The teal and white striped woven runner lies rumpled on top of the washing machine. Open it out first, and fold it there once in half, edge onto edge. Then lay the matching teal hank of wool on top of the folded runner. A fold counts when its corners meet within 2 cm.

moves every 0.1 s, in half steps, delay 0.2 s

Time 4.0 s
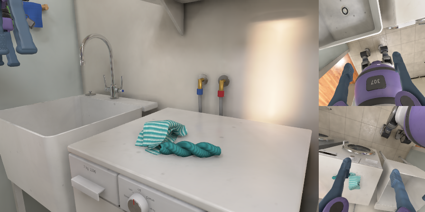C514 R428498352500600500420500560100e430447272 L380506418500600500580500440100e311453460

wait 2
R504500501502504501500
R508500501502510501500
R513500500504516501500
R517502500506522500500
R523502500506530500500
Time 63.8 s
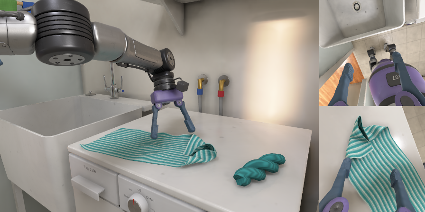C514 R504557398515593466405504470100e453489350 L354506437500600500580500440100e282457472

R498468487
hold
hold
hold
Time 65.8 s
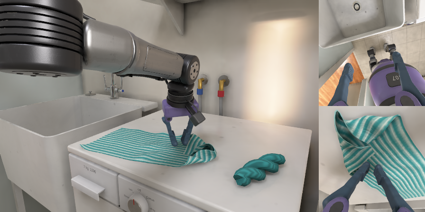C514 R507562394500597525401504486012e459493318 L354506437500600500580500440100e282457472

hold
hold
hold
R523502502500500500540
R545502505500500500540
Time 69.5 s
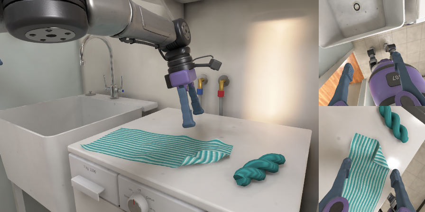C514 R517542386524597491464500407100e458481325 L354506437500600500580500440100e282457472

R491520501496466492460
R491520501498468493460
R492518504499468491460
R493518502497468490460
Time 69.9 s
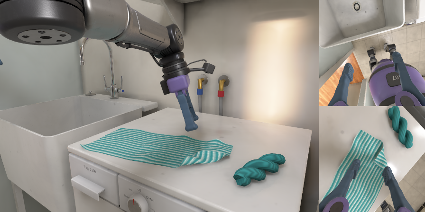C514 R515545387531595494483500401060e459482322 L354506437500600500580500440100e282457472

R491518501496466492466
R491518501498466493500
R492518504499468491500
R492520504499470491500
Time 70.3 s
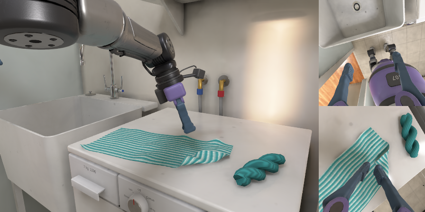C514 R513549387537593501509498400012e459483316 L354506437500600500580500440100e282457472

R493526502498476495500
R496532501499482497500
R497536501501490498500
R500538500
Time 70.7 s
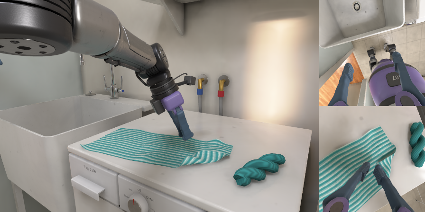C514 R512555388541591508529496404012e459485312 L354506437500600500580500440100e282457472

R500538500e501508509
R500532500e502504513
R500518500
hold
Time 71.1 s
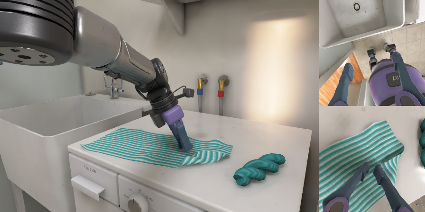C514 R512563388541591509532496405012e459488312 L354506437500600500580500440100e282457472

hold
hold
R507500479500500500540
R516500457500500500540
R516502455500500500540
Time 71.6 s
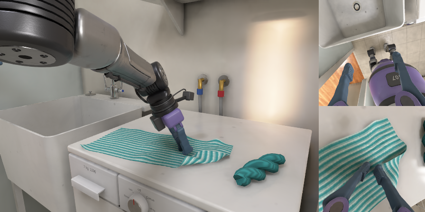C514 R512564388541591510532496405012e459488313 L354506437500600500580500440100e282457472

R513506464500500500540
R508508477498500499540
R506508483497500501540
R503508491497500501540
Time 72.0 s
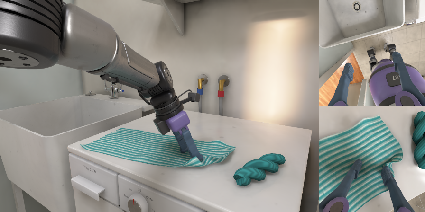C514 R514564380541590511532497405052e458488306 L354506437500600500580500440100e282457472

R502502494498500499540
R503476491498500499532
R505444485498498499500
R498434487500490500500
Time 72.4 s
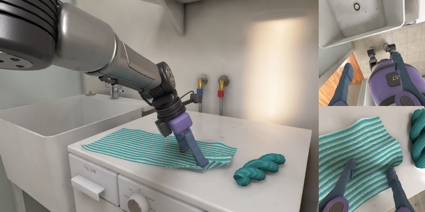C514 R515564377541591510532496405092e458488304 L354506437500600500580500440100e282457472

R489442496503482499500
R480460508505474498500
R473472516505466498500
R469474521505464498500
